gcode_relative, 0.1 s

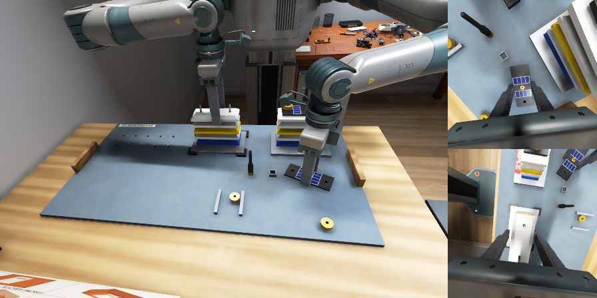R 472 -151 988, 0 0 -100, 100 0 0, 70. L 606 103 885, 0 0 -100, -91 40 0, 47. Base. Camera 1049 -15 1344, -75 -17 -64, -15 98 -9

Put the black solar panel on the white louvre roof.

T1 G91 G1 X0.1 Y-0.1 Z10.2
T2 G91 G1 X-1.1 Y-1.7 Z10.8 A0.0 B0.0 C0.0 S38.0
